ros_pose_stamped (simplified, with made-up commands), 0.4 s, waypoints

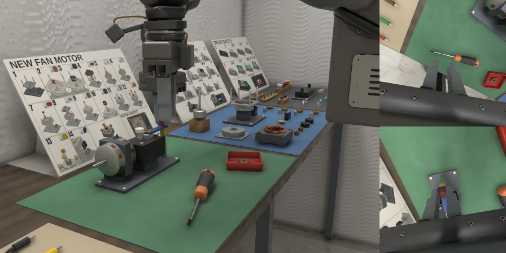R 549 -59 108, 0 0 -100, -100 4 0, 14. L 389 185 196, 0 0 -100, 27 -96 0, 18. Base. Camera 57 739 345, 45 -85 -26, -89 -46 -1
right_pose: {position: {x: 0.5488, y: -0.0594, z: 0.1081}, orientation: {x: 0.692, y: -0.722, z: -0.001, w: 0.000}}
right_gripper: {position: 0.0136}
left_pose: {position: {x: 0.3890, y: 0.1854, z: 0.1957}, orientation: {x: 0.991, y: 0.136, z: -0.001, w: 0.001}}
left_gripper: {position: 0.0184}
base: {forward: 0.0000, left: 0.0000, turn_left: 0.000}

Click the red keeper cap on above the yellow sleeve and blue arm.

right_pose: {position: {x: 0.5489, y: -0.0593, z: 0.1006}, orientation: {x: 0.692, y: -0.722, z: -0.001, w: 0.000}}
right_gripper: {position: 0.0004}
left_pose: {position: {x: 0.3897, y: 0.1855, z: 0.1954}, orientation: {x: 0.991, y: 0.136, z: -0.001, w: 0.000}}
